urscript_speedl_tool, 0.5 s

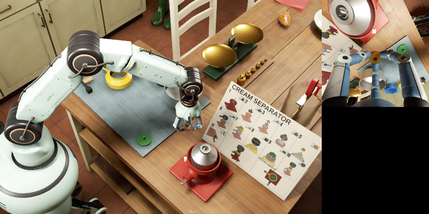R 95 1086 766, 0 100 1, -89 0 46, 24, tips 0 -21 145, 17 10 145, -17 10 144. Base. Camera 1303, 0 78 62, 100 0 0

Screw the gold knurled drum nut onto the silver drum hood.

speedl(in_tool([0.088, -0.176, -0.032, 0.01, 0.00, -0.16]), a=5)
rq_move(237)
set_thumb([0.000, 0.000, 0.000])
set_index([0.000, 0.000, 0.000])
set_middle([0.000, 0.000, 0.000])
set_base([0.000, 0.000, 0.000])
